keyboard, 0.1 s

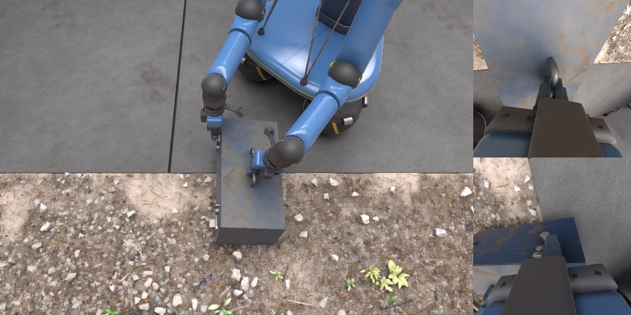R -66 1095 705, -2 99 -14, 0 14 99, 0. L 59 1052 540, -41 90 18, -91 -41 -1, 12. Camera 1267, 1 87 49, 100 -1 0

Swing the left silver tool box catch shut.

L> x12
